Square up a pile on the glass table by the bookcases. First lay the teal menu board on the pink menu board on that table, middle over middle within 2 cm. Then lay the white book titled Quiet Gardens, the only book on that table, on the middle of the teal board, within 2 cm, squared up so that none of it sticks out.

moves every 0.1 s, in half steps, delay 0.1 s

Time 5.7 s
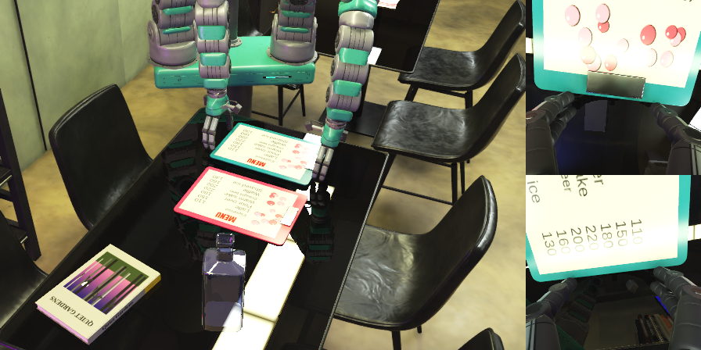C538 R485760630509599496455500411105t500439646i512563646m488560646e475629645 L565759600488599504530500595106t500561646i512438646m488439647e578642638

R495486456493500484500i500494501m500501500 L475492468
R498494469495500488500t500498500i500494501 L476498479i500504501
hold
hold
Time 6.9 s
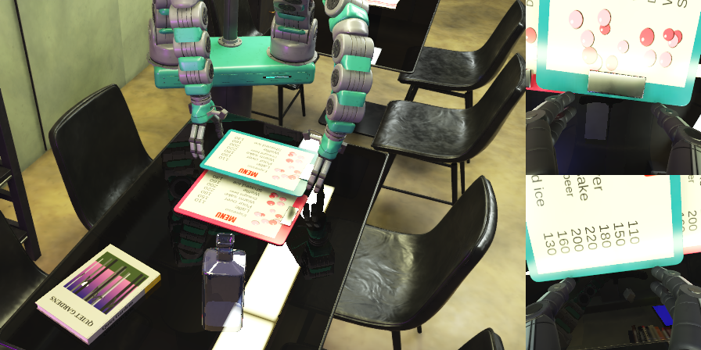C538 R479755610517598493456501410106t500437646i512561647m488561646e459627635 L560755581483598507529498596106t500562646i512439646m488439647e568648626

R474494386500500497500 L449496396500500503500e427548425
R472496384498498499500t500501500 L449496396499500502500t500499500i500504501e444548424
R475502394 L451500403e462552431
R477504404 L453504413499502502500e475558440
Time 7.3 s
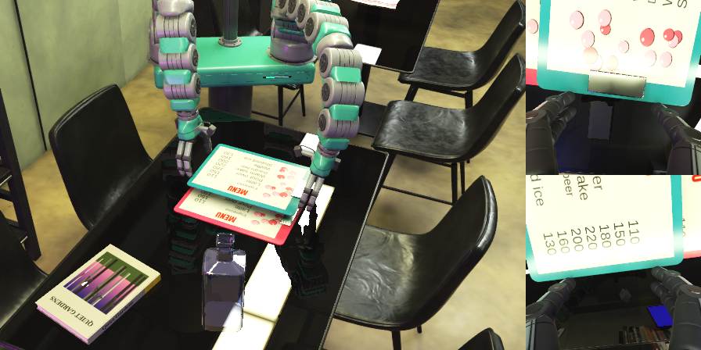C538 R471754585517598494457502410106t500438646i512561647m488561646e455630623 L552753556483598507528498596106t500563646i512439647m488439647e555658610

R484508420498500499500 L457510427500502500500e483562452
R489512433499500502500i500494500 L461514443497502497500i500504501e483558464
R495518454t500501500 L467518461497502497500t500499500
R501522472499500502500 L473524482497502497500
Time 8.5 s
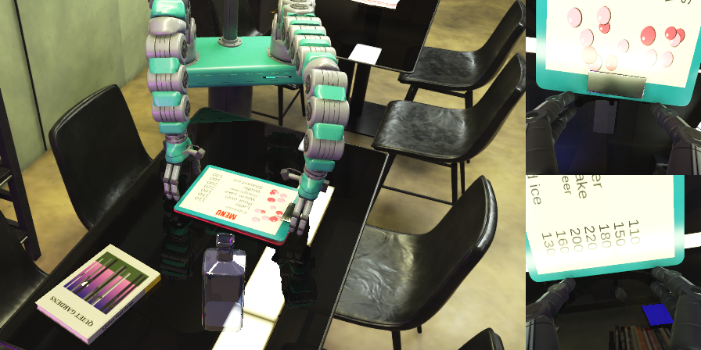C538 R465760568514599495457501410106t500437645i512561646m488561646e452640609 L546758539489599504528499596106t500562645i512439647m488439647e549675598

R493498502500500503500t500497500 L500500497500502500500t500504501i500500501
R487490502499496504500t500496501i500501502 L508494497498502499500t500505500i500499501
R487480497495488506500t500492500i500508500m500507500 L514490499500500497500i500498500
R486470485489480509500t500490500i500513499m500510500 L515486505500500497500t500500499i500497499
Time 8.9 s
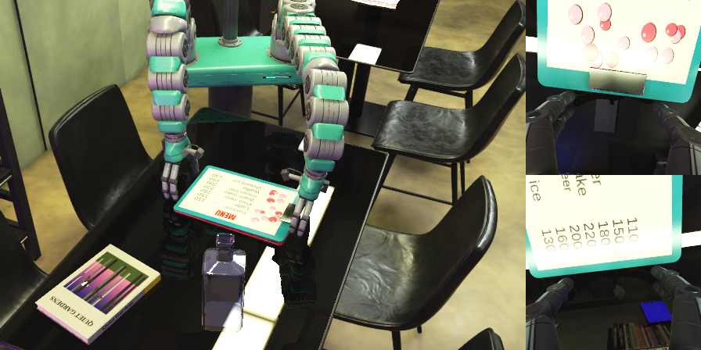C538 R463760568512599495457500410111t500435645i512561648m488564646e453639610 L546758539489599504529500596112t500566646i512439648m488435647e549675598

R482462472487472512500m500508500 L519482508
R478460458487468515500 L524478512500500497500
R476464448486466517500 L526474512
R475466440484466518500 L528478516500500497500
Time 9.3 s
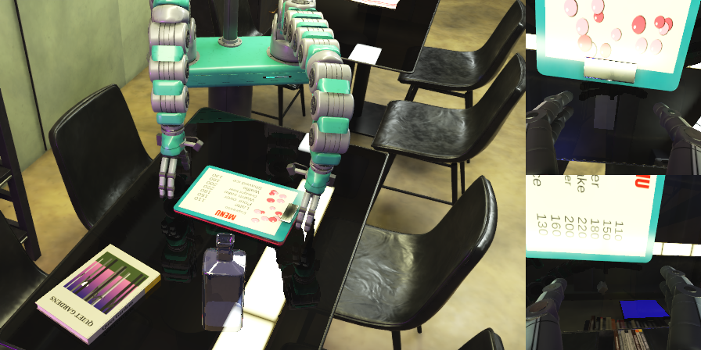C538 R459751561505599487478488403126t500425645i512574647m488574646e454635612 L551754541492600503529499596113t500566645i512436647m488435647e551670599

R474468428484466518500 L531480519500500497500
R474472423486468520500 L531476519
R471478417487468521500 L532476522500500497500
R470478412487468521500 L535480524500500497500
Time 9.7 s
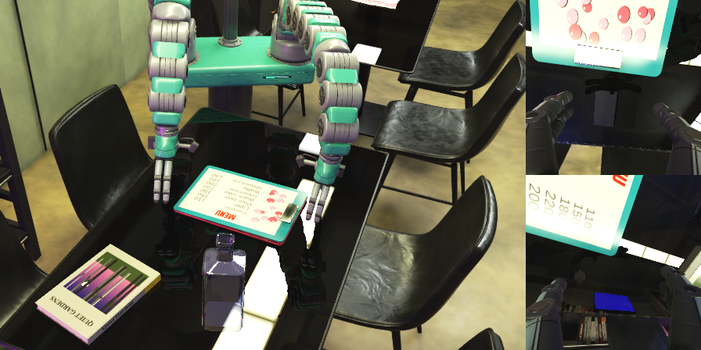C538 R453745546496597478504478403126t500425645i512574647m488574646e455635610 L558749545493600502529500596113t500566645i512436647m488435647e554662603

R472486410489468522500 L533480523
R471490407489468522500 L535480524500500497500
R471494404491468523500 L533482526500500497500
R472496403489468525500 L532484524500500497500
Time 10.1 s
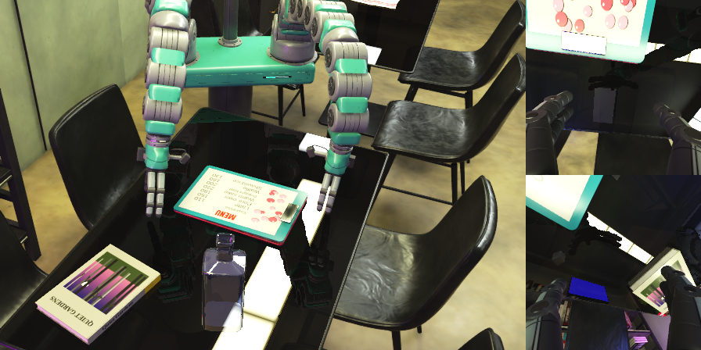C538 R448742529488595470527474407126t500425645i512574647m488574646e454640602 L564746549495600502529500596113t500566645i512436647m488435647e558655607

R472506403492468525500 L532486524500500497500
R473510406492468525500 L530486523500500497500
R476514408491470526500 L529488522500500497500
R477516412492470528500 L526494522500500497500
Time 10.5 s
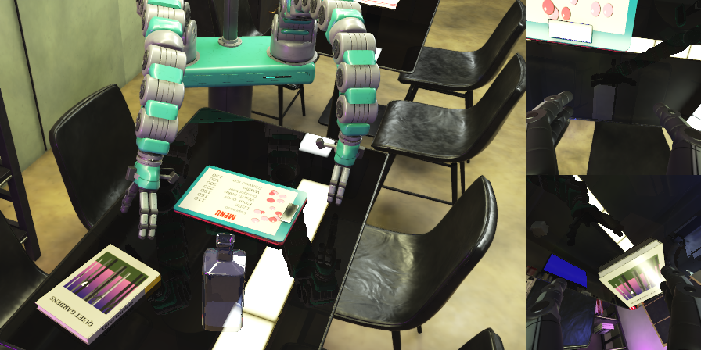C538 R441742506479589460555478420126t500425645i512574647m488574646e451652592 L571742555497600501529500596113t500566645i512436647m488435647e562648611

R479524417492470528500 L524498521500500497500
R482530422494472526500 L523498517500500497500
R485532432495472527500 L521498513
R487534444495476525500 L515502510500500497500
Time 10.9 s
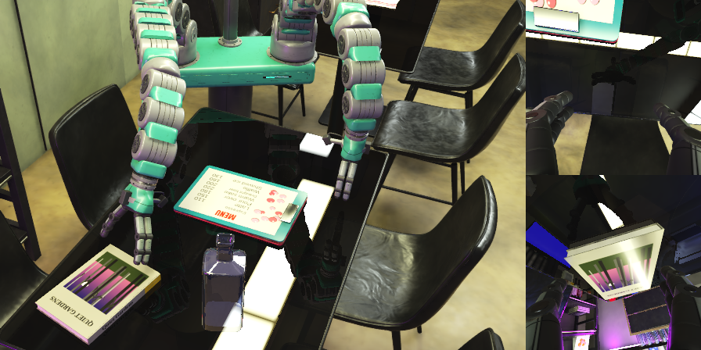C538 R437747489471583453573488433126t500425645i512574647m488574646e448670584 L576742559499600500529500596113t500566645i512436647m488435647e565645614

R491532455496484517500 L509504508
R493522471497492510500 L505504507
R496516486
L502502501
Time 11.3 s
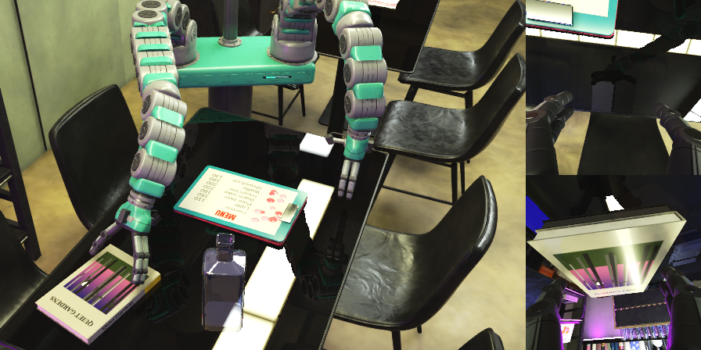C538 R435752481467579448581495441126t500425645i512574647m488574646e448686579 L578742560500600500529500596113t500566645i512436647m488435647e566644616

hold
hold
hold
hold
Rt500496498i500504498m500504498
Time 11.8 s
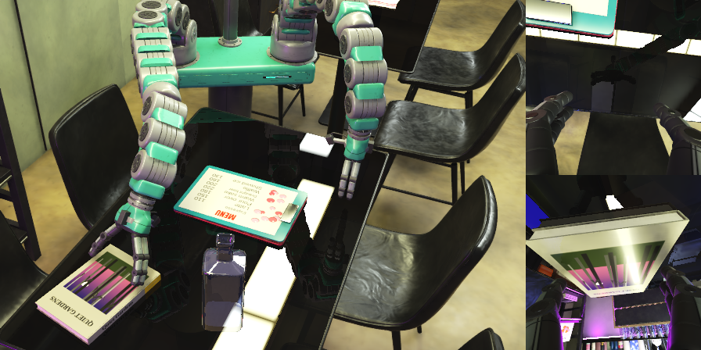C538 R435752481467579448581495441126t500425645i512574647m488574646e448687579 L578742560500600500529500596113t500566645i512436647m488435647e567644616

Rt500488493i500513493m500513494
Rt500479485i500522486m500522487
Rt500478483i500524484m500523485
Rt500484487m500517488
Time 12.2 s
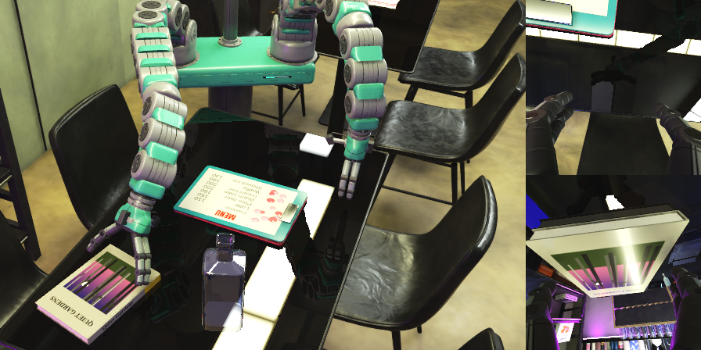C538 R435752481467579448581495441126t500414639i512585641m488586641e448687579 L578742560500600500529500596113t500566645i512436647m488435647e567644616

Ri500510493
Rt500497497i500504497
hold
R500502500t500502501i500497501m500497501
R500514500t500505504i500494503m500494503
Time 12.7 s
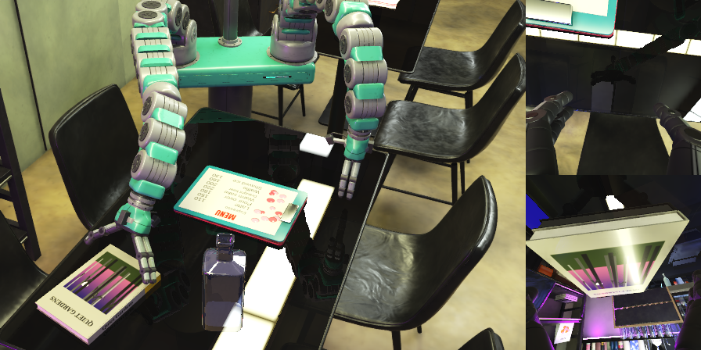C538 R435752481467579448581495441126t500398626i512602629m488603629e448687579 L578742560500600500529500596113t500566645i512436647m488435647e567644616

R497530500i500495503
R497536500t500504504i500497502m500496502e497532497
R498532499t500504503i500496503m500497502
R500522500t500500501i500498501m500498501
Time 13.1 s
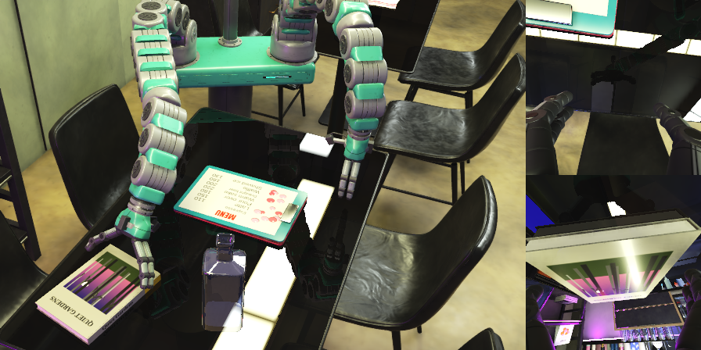C538 R434756481467579448581495441126t500402629i512596633m488597632e448691579 L578742560500600500529500596113t500566645i512436647m488435647e567644616

R500510500t500505504i500493504m500493504
R500504500t500510508i500489507m500488508
R500504500t500505503i500498501m500497502
R502504507501502498500t500515508i500489505m500489505
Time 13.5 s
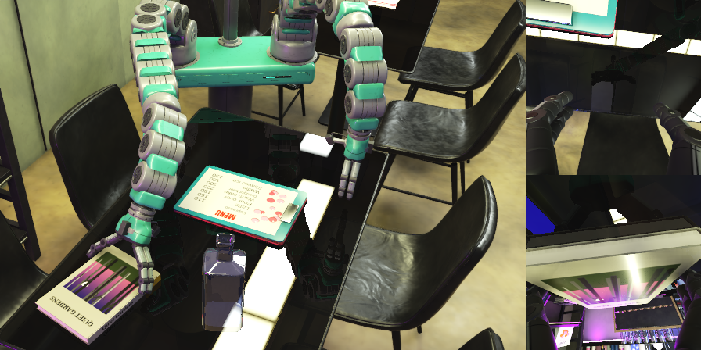C538 R434761481467579448581495441126t500408634i512590637m488590636e447693579 L578742560500600500529500596113t500566645i512436647m488435647e567644616

R506504518504506498500t500526511i500479509m500482507
R513502534504510498500t500530512i500473511m500478508
R518504550505514497500t500529510i500468512m500482506
R521504565507520495500i500466513m500483506
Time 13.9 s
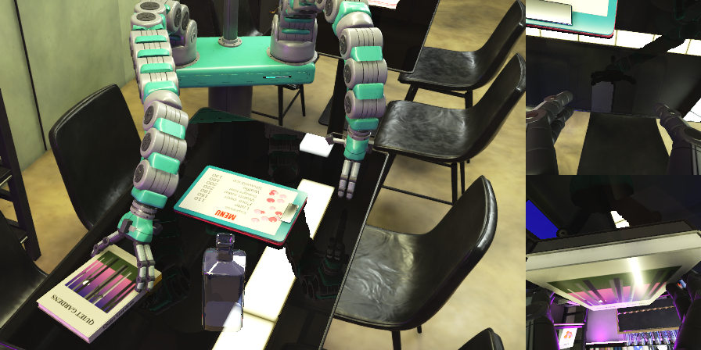C538 R435761484466580450579495438126t500415638i512591635m488580641e448690580 L578742560500600500529500596113t500566645i512436647m488435647e566644616

R524504576507524495500i500465513
R525504582507524495500t500526509i500464513m500482506
R526504583505526497500
R526506583504526498500
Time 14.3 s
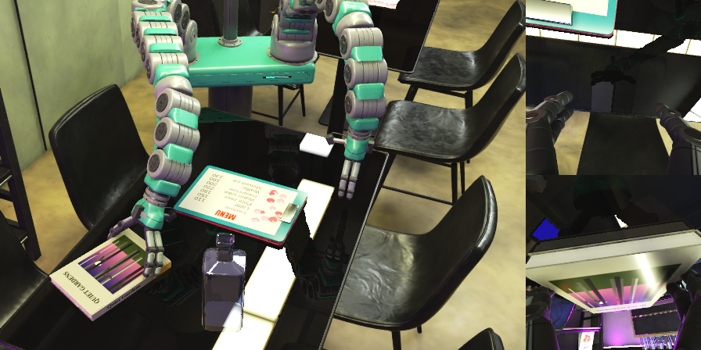C538 R440761499462582458569495428126t500416639i512591635m488581641e454678585 L578742560500600500529500596113t500566645i512436647m488435647e567644616

R525504582504526498500i500463514
R521506573504524498500
R518508565504520501500t500530510i500458516m500480507
R515510550506516502500t500526509i500468515m500485506
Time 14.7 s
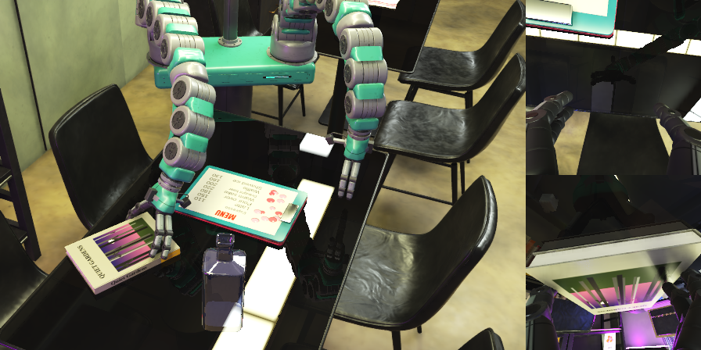C538 R445760515458583464556493417126t500421641i512592635m488573644e463669593 L578742560500600500529500596113t500566645i512436647m488435647e567644616

R513512534509512505500t500518506m500492504
R508510518t500507503i500477511m500498502 L500500500
R506508508t500488495i500490505m500512495
R504498501t500474487i500502498m500524488
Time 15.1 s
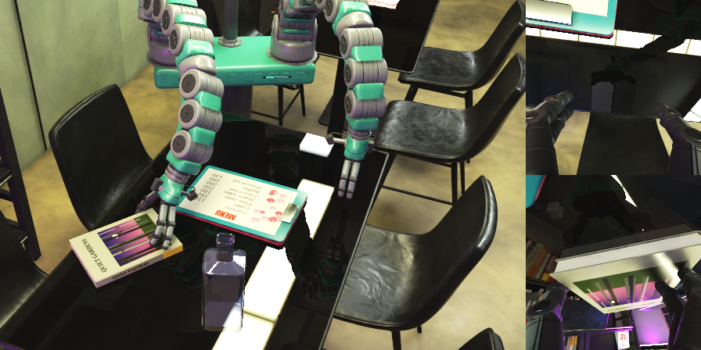C538 R446759522456583467548491413126t500433648i512590638m488567648e467665596 L578742560500600500529500596113t500566645i512436647m488435647e567644616

R504486501t500488496i500490506m500511496
R498482496511498496500t500494497i500490506m500505498
R491484492515496489500t500496497i500497501m500504497
R477488483516496482500t500489491i500509493m500511492
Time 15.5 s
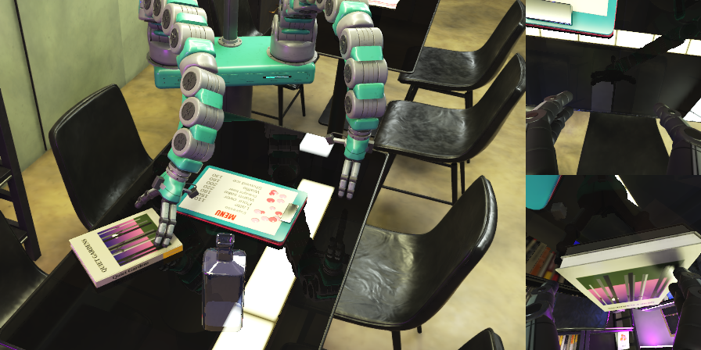C538 R447757523456585470548495413126t500416641i512584641m488583641e467664596 L578742560500600500529500596113t500566645i512436647m488435647e567644616

R468492478519494477500t500487489i500515490m500514491e426498466 L500500500
R458496475521494473500e410510460
R457500474519494472500t500495496
R461506475518494473500
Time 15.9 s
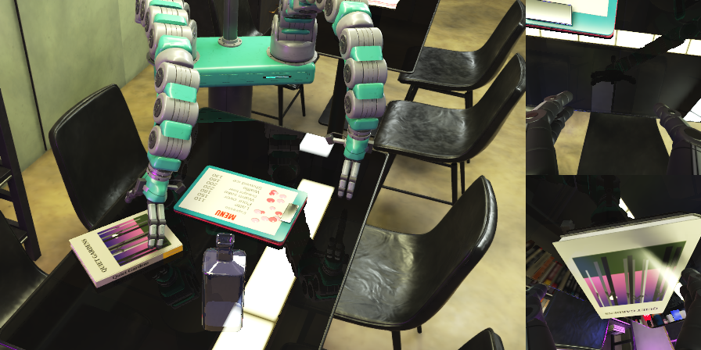C538 R442755520468593480551498414126t500405632i512593634m488594634e453663589 L578742560500600500529500596113t500566645i512436647m488435647e567644616

R464504477516496475500
R476508485514496480500
R485506490509498487500
R493508496504498493500
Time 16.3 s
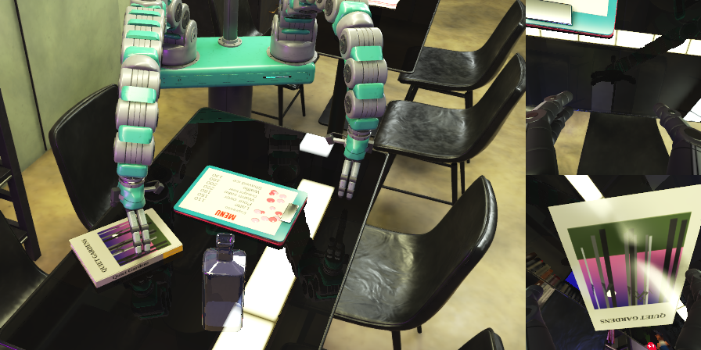C538 R434756515489599492554499416126t500402629i512597632m488597632e437671581 L578742560500600500529500596113t500566645i512436647m488435647e567644616

hold
R500500500
hold
R500498500
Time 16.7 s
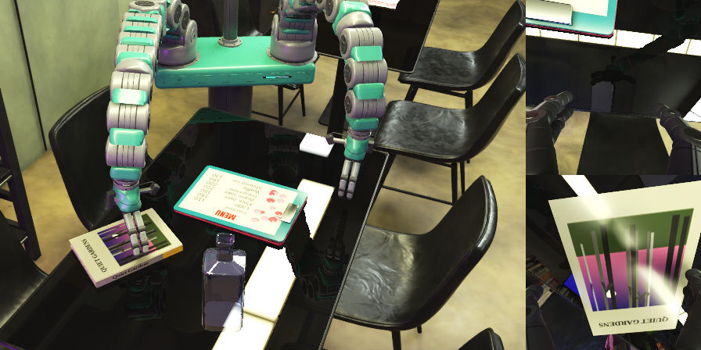C538 R433758514492599493554499416126t500402629i512597632m488597632e434673580 L578742560500600500529500596113t500566645i512436647m488435647e567644616

R501486496497500503500
R502474491495498506500
R505476478492494512500
R504488467490492515500
